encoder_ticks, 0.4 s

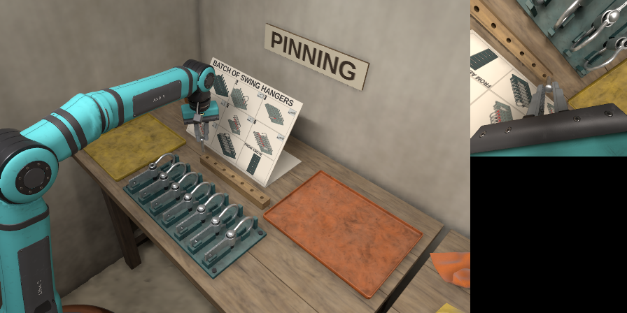R joints -22 10 91 0 79 -48, 713 260 128, 0 -1 -100, -94 35 0, 16. Base. Camera 258 -609 900, 42 62 -66, 83 -56 0
1800,2167,3079,2044,2944,1503,16,0,0,2048

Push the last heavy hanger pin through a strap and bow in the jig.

1785,2136,3089,2044,2966,1535,0,0,0,2048
